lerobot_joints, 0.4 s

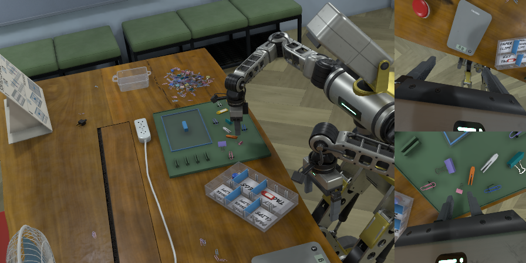R joints 105 90 -112 120 -94 83 56, 327 -396 76, 1 0 -100, -44 -90 0, 33. L joints 126 59 -103 104 112 -103 46, 397 282 280, 0 0 -100, 0 -100 0, 110. Torso joints 317. Base. Camera 979 1119 1238, -25 -78 -57, -92 37 -10
{"right_j1.pos": 105.0, "right_j2.pos": 90.5, "right_j3.pos": -112.3, "right_j4.pos": 119.9, "right_j5.pos": -93.9, "right_j6.pos": 83.4, "right_j7.pos": 55.8, "right_grip.pos": 30, "left_j1.pos": 125.9, "left_j2.pos": 59.3, "left_j3.pos": -102.7, "left_j4.pos": 104.4, "left_j5.pos": 112.3, "left_j6.pos": -103.2, "left_j7.pos": 45.6, "left_grip.pos": 100, "t1.pos": 316.6, "forward.pos": 0.0, "left.pos": 0.0, "turn_left.pos": 0.0}

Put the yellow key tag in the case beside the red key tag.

{"right_j1.pos": 109.4, "right_j2.pos": 99.1, "right_j3.pos": -114.4, "right_j4.pos": 106.3, "right_j5.pos": -94.6, "right_j6.pos": 85.6, "right_j7.pos": 20.2, "right_grip.pos": 30, "left_j1.pos": 125.9, "left_j2.pos": 59.2, "left_j3.pos": -102.7, "left_j4.pos": 104.3, "left_j5.pos": 112.2, "left_j6.pos": -103.2, "left_j7.pos": 45.7, "left_grip.pos": 100, "t1.pos": 316.5, "forward.pos": -0.1, "left.pos": 0.0, "turn_left.pos": 0.0}
